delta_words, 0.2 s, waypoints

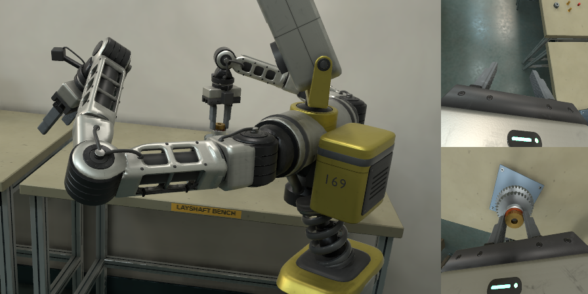R 32 461 1566, 0 100 0, 87 0 49, 36. L -326 340 1079, -60 76 23, 36 0 93, 70. Base. Camera 635, 2 32 95, 100 -8 0

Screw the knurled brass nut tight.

R right 0 cw 26 close 10 L right 0 B500500500
